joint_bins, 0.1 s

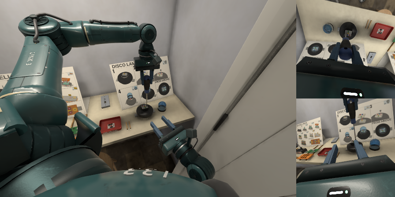R joints 6 9 -50 119 36 -28 -22, 344 154 140, 41 91 0, 91 -41 0, 50. L joints 127 53 -120 97 112 -88 86, 464 295 235, 0 0 -100, -75 66 0, 32. Torso joints 407. Base. Head 33 40. Camera 100 46 495, 64 42 -64, 55 -83 0

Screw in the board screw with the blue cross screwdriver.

128 128 128 128 128 128 128 115 127 128 130 128 127 127 84 1 128 128 128 128 128 128
